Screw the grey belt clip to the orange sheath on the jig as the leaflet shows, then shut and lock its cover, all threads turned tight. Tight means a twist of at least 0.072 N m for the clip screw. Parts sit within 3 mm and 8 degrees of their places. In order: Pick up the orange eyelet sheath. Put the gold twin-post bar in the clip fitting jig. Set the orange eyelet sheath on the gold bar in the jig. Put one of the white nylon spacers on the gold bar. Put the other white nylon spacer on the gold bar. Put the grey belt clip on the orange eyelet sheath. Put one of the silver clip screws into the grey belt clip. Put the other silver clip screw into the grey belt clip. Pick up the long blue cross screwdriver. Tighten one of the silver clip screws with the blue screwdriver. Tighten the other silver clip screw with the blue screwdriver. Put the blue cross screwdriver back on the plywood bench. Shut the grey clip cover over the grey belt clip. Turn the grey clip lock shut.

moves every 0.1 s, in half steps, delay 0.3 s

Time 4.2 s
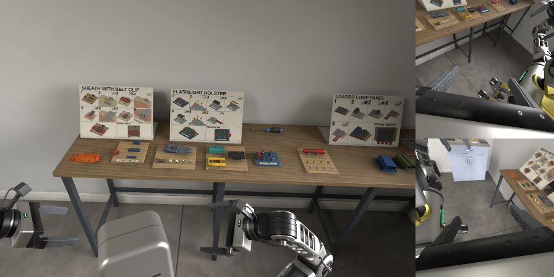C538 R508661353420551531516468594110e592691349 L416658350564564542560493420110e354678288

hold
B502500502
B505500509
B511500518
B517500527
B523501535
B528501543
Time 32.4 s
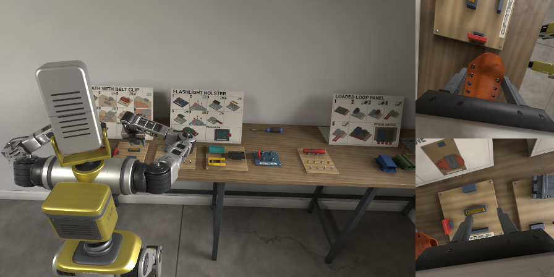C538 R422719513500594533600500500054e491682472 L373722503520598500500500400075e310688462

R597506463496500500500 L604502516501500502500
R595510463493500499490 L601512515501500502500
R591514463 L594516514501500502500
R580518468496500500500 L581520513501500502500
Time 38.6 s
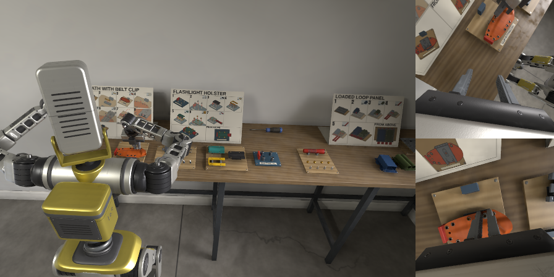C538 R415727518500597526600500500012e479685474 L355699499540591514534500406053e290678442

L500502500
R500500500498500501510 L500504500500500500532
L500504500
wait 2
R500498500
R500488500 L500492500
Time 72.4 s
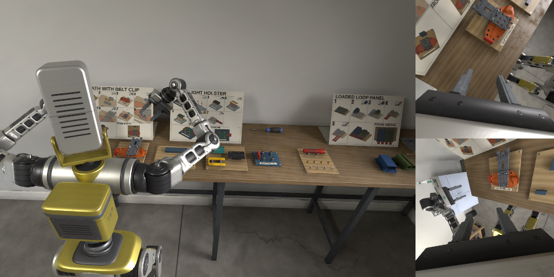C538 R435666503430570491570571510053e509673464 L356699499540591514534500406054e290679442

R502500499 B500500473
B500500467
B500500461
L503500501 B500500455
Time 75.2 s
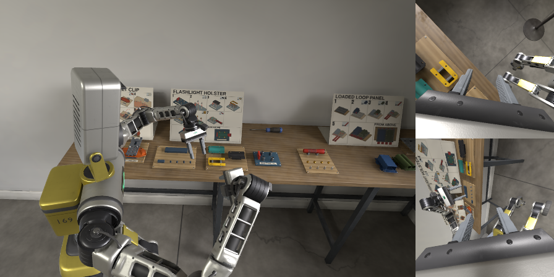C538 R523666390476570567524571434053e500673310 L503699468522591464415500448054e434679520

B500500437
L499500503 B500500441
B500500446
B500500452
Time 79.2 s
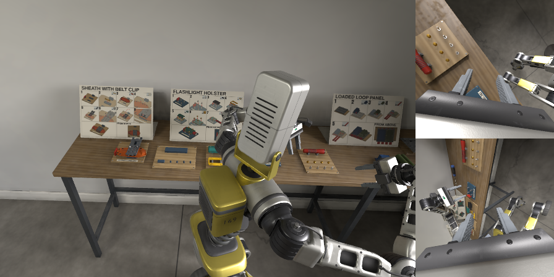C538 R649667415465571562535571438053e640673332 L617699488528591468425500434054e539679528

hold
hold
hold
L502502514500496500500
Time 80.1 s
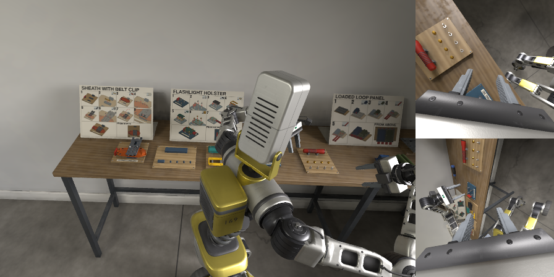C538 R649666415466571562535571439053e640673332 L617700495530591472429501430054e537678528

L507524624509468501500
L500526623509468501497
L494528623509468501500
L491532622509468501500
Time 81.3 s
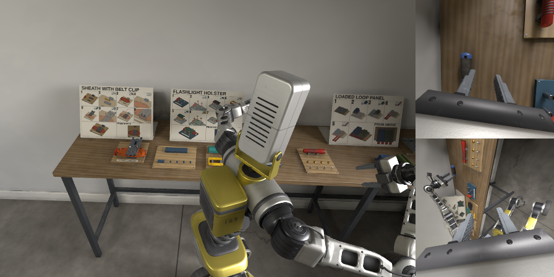C538 R649666415466571562535571439053e640673332 L612718566534594508484514402043e531678528

L494508517
hold
hold
hold
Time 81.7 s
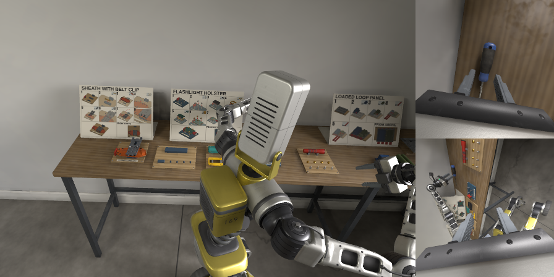C538 R649666415466571562535571439053e640673332 L607723578532594515496517402043e531678528

hold
L501510502
L499522503500498500500
L499536503
L499542503500498500500
L501536502
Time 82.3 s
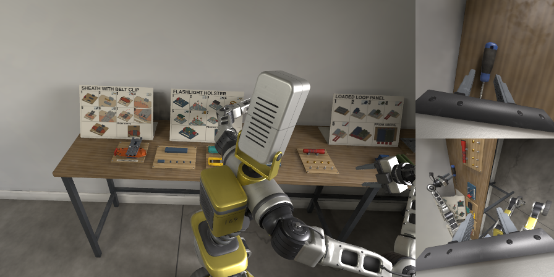C538 R649666415466571562535571439053e640673332 L607724579532594515496518402043e532679528

L500524500
L500510500
hold
hold
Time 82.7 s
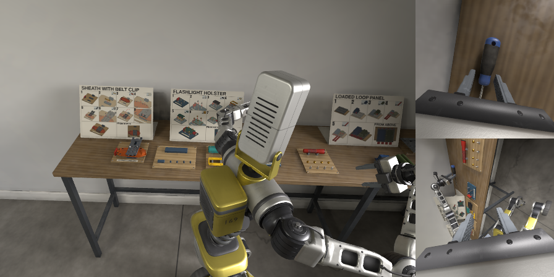C538 R649666415466571562535571439053e640673332 L607732579531594516497517402043e532681528

L500500500500500500474
hold
hold
hold
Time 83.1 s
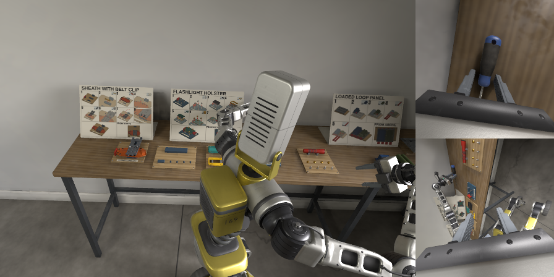C538 R649666415466571562535571439053e640673332 L607732579532594516497518402028e532681528

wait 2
L500486500
L501466497
L501438493
L503418481
L512416454498504496500
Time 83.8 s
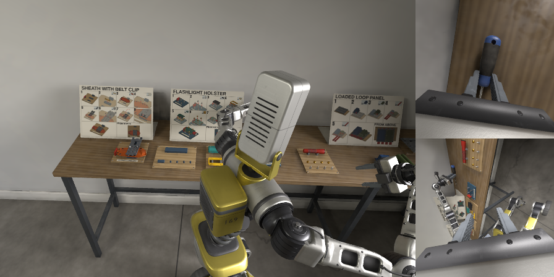C538 R649666415466571562535571439053e640673332 L607732579531594516497517402025e532681528

L526426425495510493500
L535440401494516490500
L544450389491518489500
L546456384491518489500
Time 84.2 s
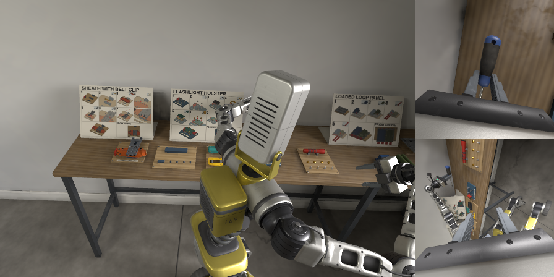C538 R649666415466571562535571439053e640673332 L609715572534593515496517402025e529676529

L547454382491518489500
L544456381493518488500
L541458382493518488500
L538464381490520487500
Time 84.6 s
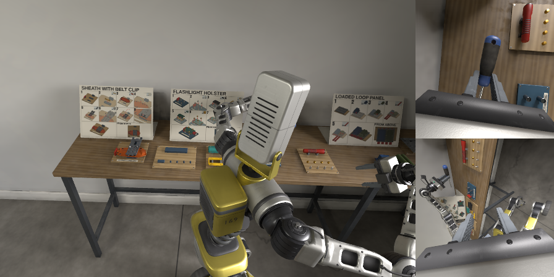C538 R649666415466571562535571439053e640673332 L618704549542591505485513402025e529675529

L537468379490522485500
L534472376490524485500e527506498
L529476376490524485500
L525482375489526483500
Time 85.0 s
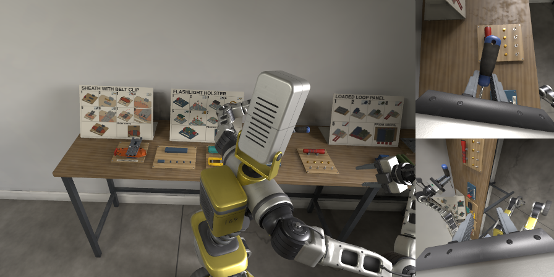C538 R649666415466571562535571439053e640673332 L627695524550586494472509404025e534677528

L522486374488528481500
L518490374488528481500
L514494376488528481500
L512498376488530481500
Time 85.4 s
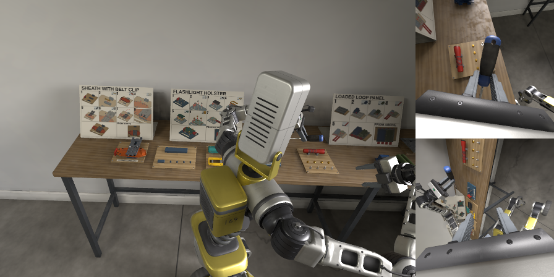C538 R649666415466571562535571439053e640673332 L633691497558579478456507410025e540680527

L510500375487530479500
L508502376487530479500
L506502377485530480500
L506504383488530481500
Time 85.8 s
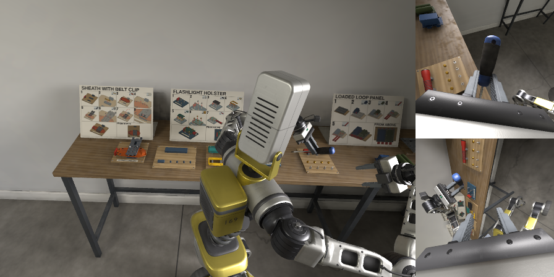C538 R649666415466571562535571439053e640673332 L636690470561567459439507421025e548686524

L506502394489526483500
L503500421490520487500
L502500452494512491500
L500500478498506496500
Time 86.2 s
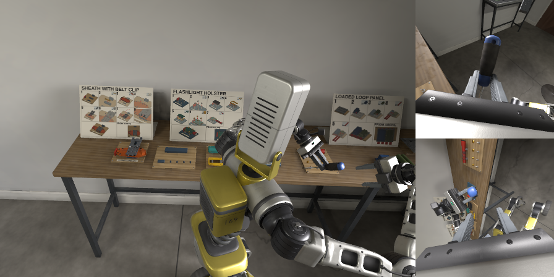C538 R649666415466571562535571439053e640673332 L638691445559554440425511435025e557694518

L500500494
hold
hold
B498500499
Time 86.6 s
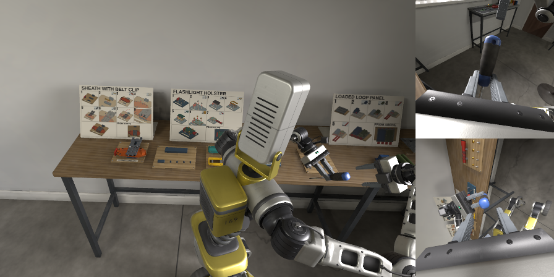C538 R649666415466571562535571439053e640673332 L638691436557549434420513441025e560697516

B492500495
B484500489
B475500483
B467501478
L499498498 B460501473
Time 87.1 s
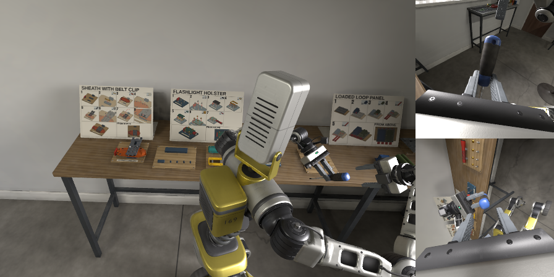C538 R648667414466571562534571438053e636673330 L637691434556549433420512442025e559697514

R497498499 B453501469
B447502464
B441502461
B437503457
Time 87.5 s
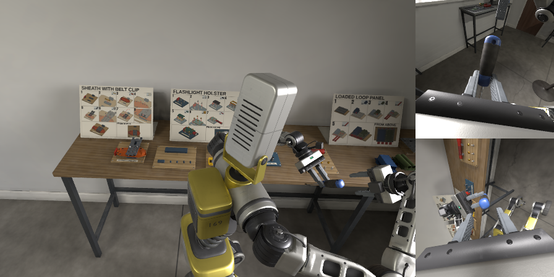C538 R637666403470571564530571436053e622673321 L627691424552549430416513446025e555697509

R499500498 B433503455
L499500498 B430503453
B428503452
B428503451
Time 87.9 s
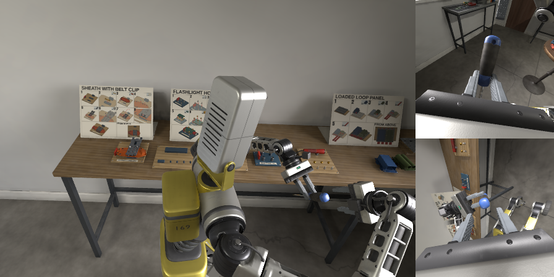C538 R613666385477570567523571433053e589673305 L606691407544549425411513456025e544697500

B429503452
B430503453
B432503454
B435503456
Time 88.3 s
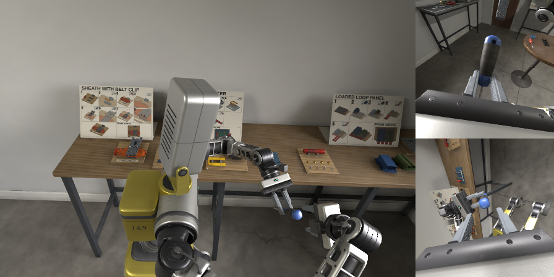C538 R577666363489570570512571431053e535673287 L574691386531549419405513471025e525697487

L501500502 B439502459
B444502462
B450502466
B457501471
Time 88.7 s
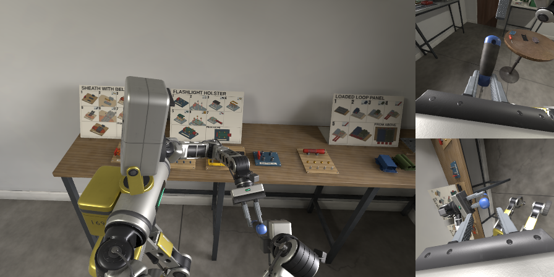C538 R548666352497570571504571430053e503673282 L547691375521549416402513483025e513697481

B465501476
R503500501 B472500481
L503500501 B480500487
B489500493
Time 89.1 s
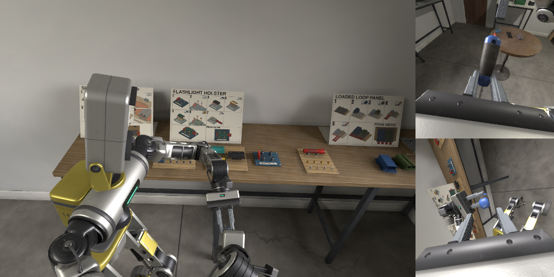C538 R522666345504570571496571430053e470673280 L524691368513549414401513493025e501697477

R503502501 L503500501
B500500504
B500500510
B500500517
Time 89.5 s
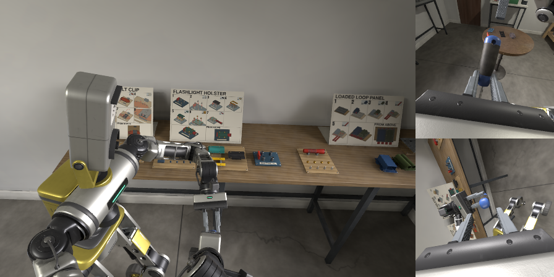C538 R511666343507571571493571430053e457673280 L514690365509549413401513497025e496697476

B500500523
L501500502 B500500529
B499500535
B499500540
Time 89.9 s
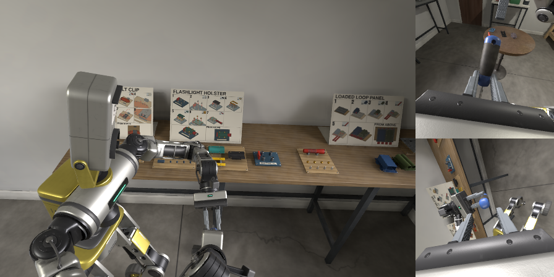C538 R513666345505571571495571430053e460673281 L515690368511549414401513494025e494697478

R501500502 B500500546
B500500551
R501500502 B500500556
B500500560
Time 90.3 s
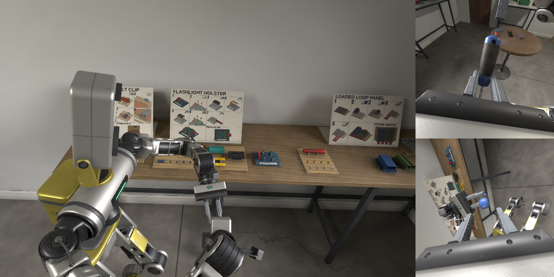C538 R517666356498571571502571430053e471673287 L517690379520549415402513484025e484697486

L499500503 B500500565
B500500569
B500500573
B500500576
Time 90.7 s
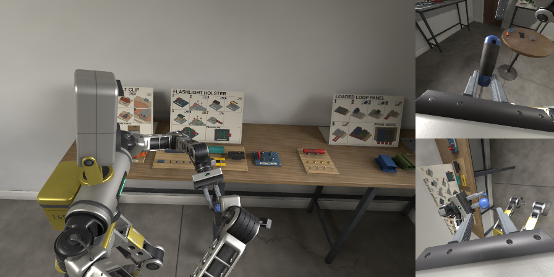C538 R522666377485571569515571431053e492673302 L518691399535549420407513466025e463697500

B500500579
B500500581
B500500584
B500500585
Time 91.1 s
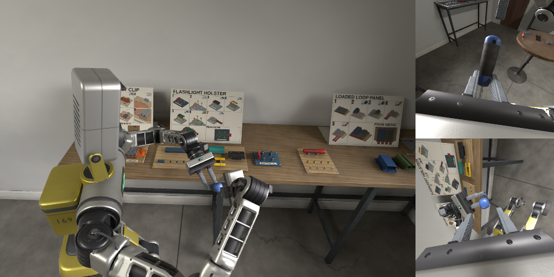C538 R523666402470571564530571436053e510673323 L513691423552549430416513447025e438697509

B500500586
B500500587
B500500588
B500500587
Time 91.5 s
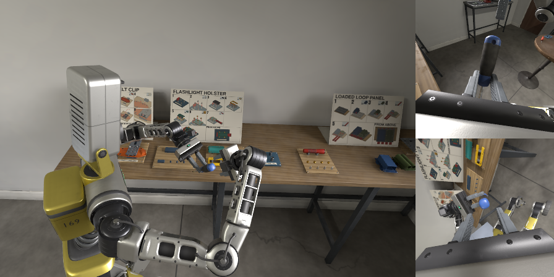C538 R518666426457571556543571444053e521673343 L504691445566549443430513430025e415697512

R498500501 B500500586
B500500585
R500500500 B500500584
B500500582
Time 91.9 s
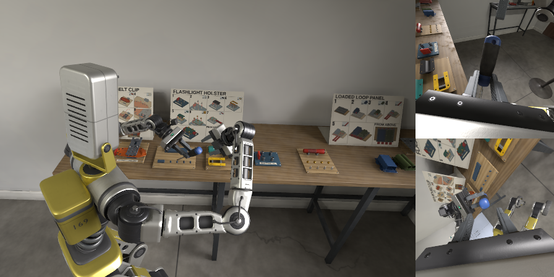C538 R506666453444571543556571457053e530673373 L488691467578549462450513414025e384697510

B500500580
B500500577
B500500574
B500500570
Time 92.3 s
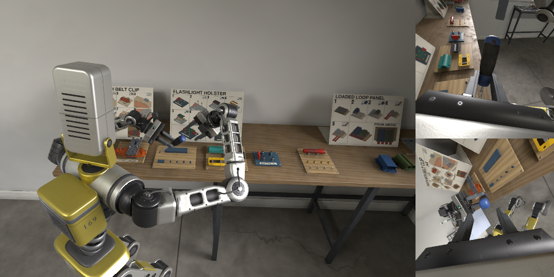C538 R486666477434571526566571474053e531673411 L464691486586549485476513404025e350697496

B500500566
B500500562
B500500557
B500500552
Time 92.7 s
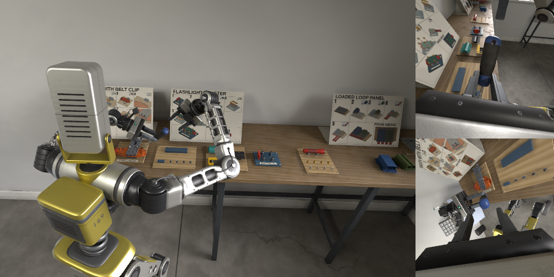C538 R468666490430571513569571487053e526673430 L445691494587549501495513401025e334697485

L502500499 B500500547
R502500499 B500500542
B500500536
B500500530
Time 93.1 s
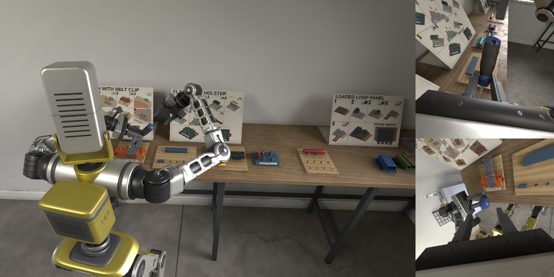C538 R449666499429571500571571501053e516673453 L426691499585549518513513402025e317697467

B500500524
B500500519
B500500513
R502500499 L503498501
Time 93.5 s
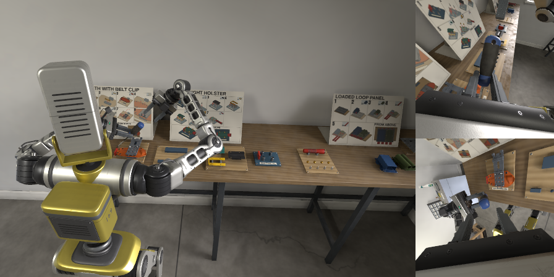C538 R438666502430571492570571508053e510673462 L415691500583549526523513404025e310697458

hold
L502500499
hold
hold
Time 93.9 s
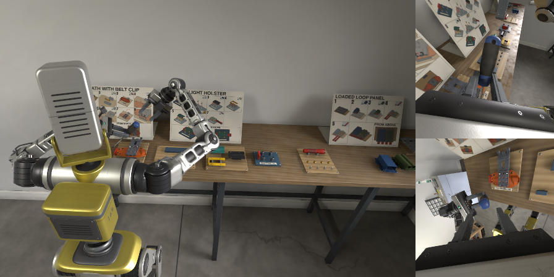C538 R434666503430571490570571510053e509673465 L411691500582549529526513404025e309697456

hold
R488510498
R477522496
R464536495
R453546495500500500497
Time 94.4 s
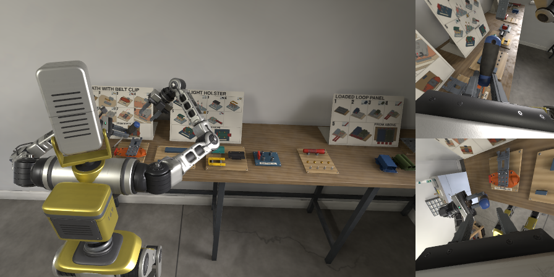C538 R435667503430570490570571510053e509673465 L412691500582549529526513404025e309697456

R448550495500500500497
R448550495
R455544495
R464538495500500500497
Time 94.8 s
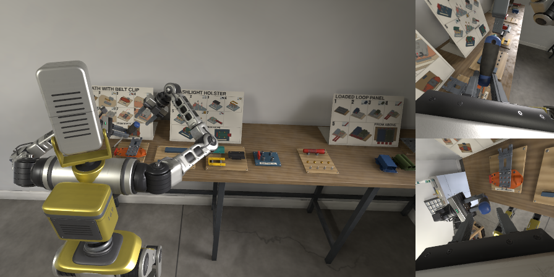C538 R426675502430571490570571510050e506678466 L412691500582549529526513404025e309697456

R472528494
R477522496
R488512498
R496504500
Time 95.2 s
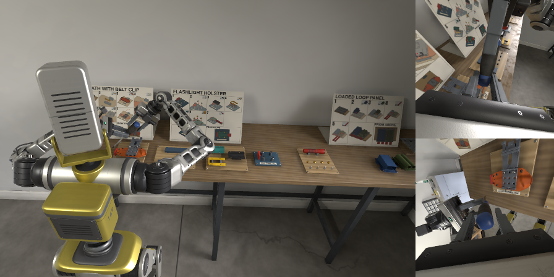C538 R418683501430571490570571510047e503682466 L412691500582549529526513404025e309697456

hold
R500500500500500500474
hold
hold
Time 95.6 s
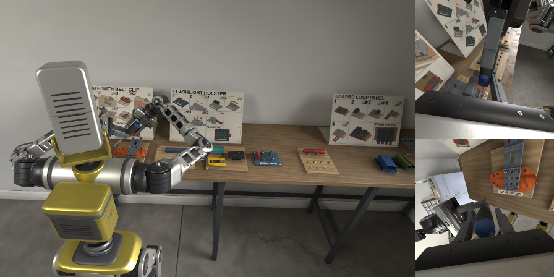C538 R415686500430571490570571510047e502683467 L412691500582549529526513404025e309697456

hold
hold
R500498500
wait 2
L500502500500500500524
hold
L500500500
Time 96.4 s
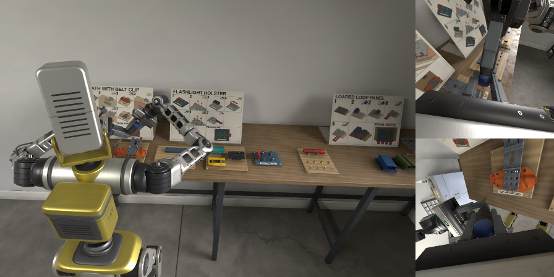C538 R415686500430571490570571510029e502683467 L412690500582549529526513404025e309697456

hold
L495496498
L483490494
L462478487
L442466480
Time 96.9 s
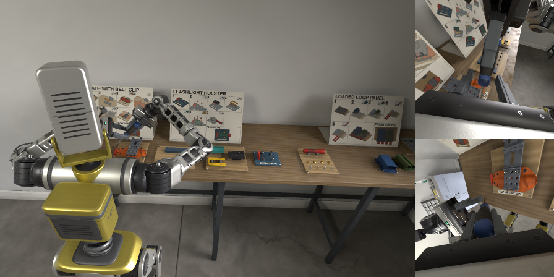C538 R415686500430571490570571510029e502683467 L412691500582549529526513404049e309697456

R500498500504496500500 L436472485498500501505
R501498502510488498500 L444500499496500502500
R500496506522476495500 L461528516494500502506
R502492510536462492500 L476544527493500503500
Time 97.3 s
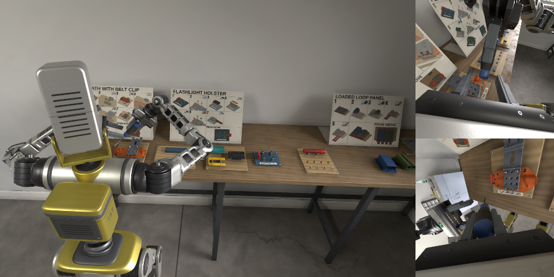C538 R415686501430571490570571510029e502683467 L404686498582549529526513404049e303694452

R503488514547448487500 L484550530493500503505
R504484516552438485500 L486554529493500503500
R502484516555430486500 L485554532493500503506
R501484519554426484500 L485554532493500503500
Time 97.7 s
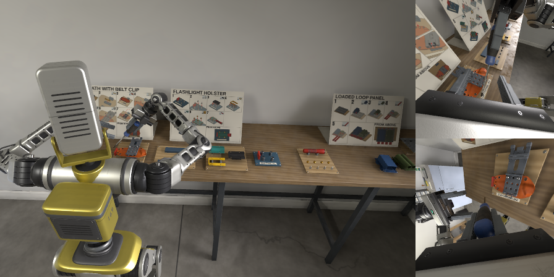C538 R415685502435576490567563539029e499679470 L395691501581552527526509404066e298694446

R501486519550424484500 L487552531493500503505
R500486517547422483500 L484552530493500503500
R500488515543420485500e475452512 L487548527494500502503
R500490515541418483500e484440504 L489538522494500502500
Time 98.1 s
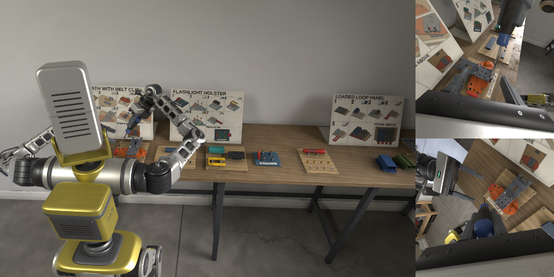C538 R416682505447585492544536582029e493674473 L392701507580554524526505404071e300696446

R500494517536416483500e480440504 L493524514
R499496518534416482500e474446504
R499500518529414482500e469458504 L501502502
R499506518525414481500e470460499
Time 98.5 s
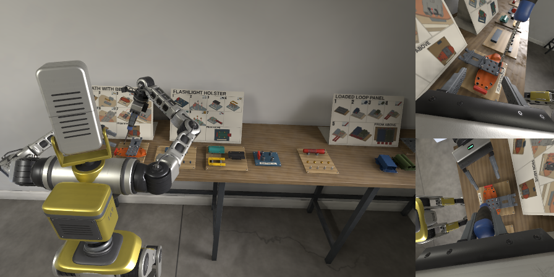C538 R416679509465593494483500599029e486660475 L389712513579557521525500403079e302700447

R496512517520412481500e464468502
R496516517518412482500e466468501
R498520516516416481500e465478504
R498522516512422482500e467492503
